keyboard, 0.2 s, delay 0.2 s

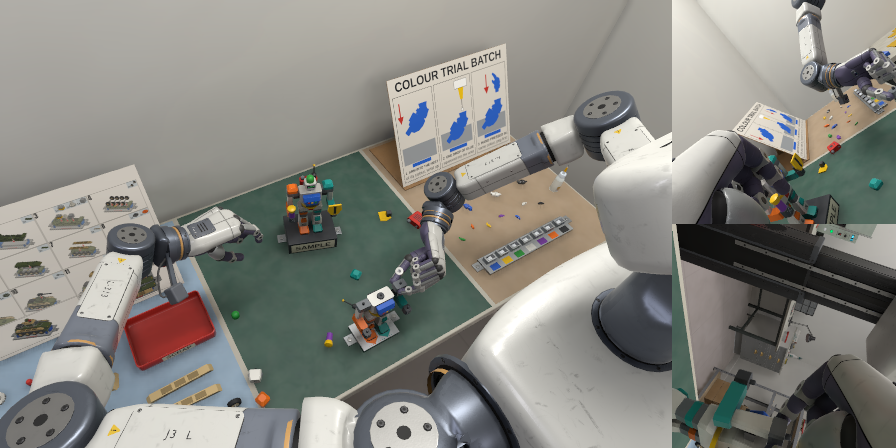R 172 801 472, -80 38 -47, 50 -2 -87, 5, tips 15 32 124, 16 59 125, 7 45 62, -10 43 56, -22 42 51. L -133 728 504, 40 87 29, -71 50 -50, 20, tips 15 -22 125, 15 -72 125, 6 -43 74, -10 -40 66, -21 -39 60. Base. Camera 960, 4 79 61, 100 -5 0

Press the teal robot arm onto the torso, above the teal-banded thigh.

R> f2 x5
